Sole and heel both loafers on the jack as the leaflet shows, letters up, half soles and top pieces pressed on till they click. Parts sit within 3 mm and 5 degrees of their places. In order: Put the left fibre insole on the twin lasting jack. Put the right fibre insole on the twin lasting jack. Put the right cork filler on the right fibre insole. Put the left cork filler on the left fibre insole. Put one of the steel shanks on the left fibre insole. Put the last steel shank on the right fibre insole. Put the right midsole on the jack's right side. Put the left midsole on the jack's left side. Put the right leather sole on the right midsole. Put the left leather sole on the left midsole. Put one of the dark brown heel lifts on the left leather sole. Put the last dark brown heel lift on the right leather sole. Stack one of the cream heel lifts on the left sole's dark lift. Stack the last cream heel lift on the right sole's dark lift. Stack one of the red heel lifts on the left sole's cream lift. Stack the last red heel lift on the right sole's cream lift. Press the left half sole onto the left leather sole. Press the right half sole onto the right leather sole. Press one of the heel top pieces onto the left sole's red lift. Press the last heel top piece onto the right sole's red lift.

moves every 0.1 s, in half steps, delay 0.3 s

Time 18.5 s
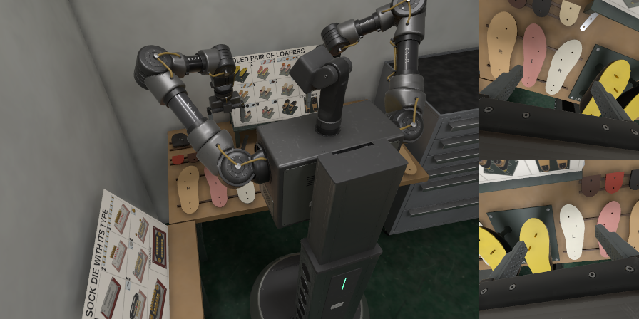C544 R570705533500600500597500525110e624609517 L474705508500600500597500525110e426618469

R498498500 B500500488
R496498501 L498500498
hold
R498500498
hold
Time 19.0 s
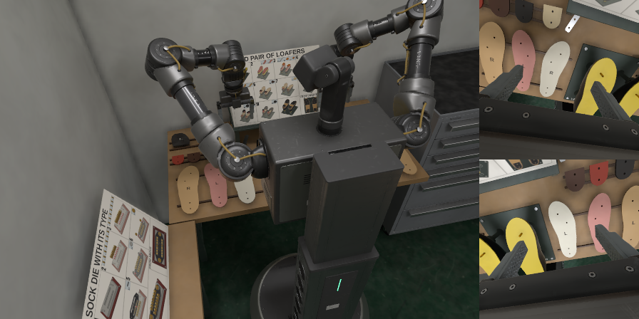C544 R580705531500600500599500517110e633609510 L481705514500600500599500517110e432618480

hold
R512514497500500500487 L493514495500500500487
R523530493 L483530487500498500500
R541554489e542548524 L469554480500496500500
R554572486500502500500e555564527 L460570474500496500500
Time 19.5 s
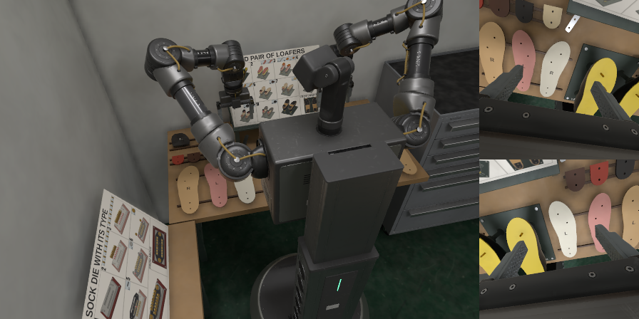C544 R579705531500600500599500517110e633609510 L481705514500600500599500517110e432618480

R564584482e564578529 L454584469500496500500
R568588481500502500500e564582523 L452588468500494500500
R569590481e570594520 L448592466500494500500
R568588481e568592510 L448590466500494500500
R568588481500502500500e564586502 L448590466500494500500
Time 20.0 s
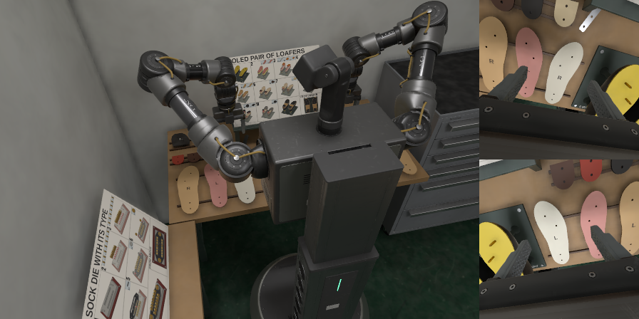C544 R591721528500600500599500516097e643620514 L472721508500600500598500520097e424627479

R569590481e564588494 L448590466502494500500
R566586482e563590488 L452586468502496500500
R562580482 L456580469500496500500
R548560487 L466560477e471554480
R533542491502502500500 L476540485500498500500e475552479
